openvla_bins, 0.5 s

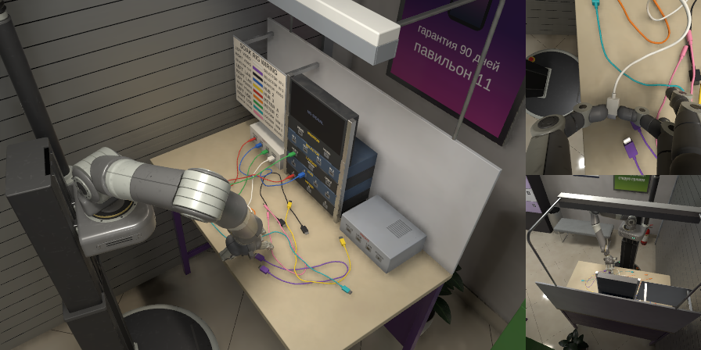R -71 260 1617, -7 40 91, 89 -39 24, 13, tips 0 -21 158, 30 96 176, 0 16 160, -30 96 176. Camera 1338, 0 -73 -69

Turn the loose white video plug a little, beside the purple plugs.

129 132 130 128 121 121 1 128 127 129 128 128 128 128 130 130 128 128 127
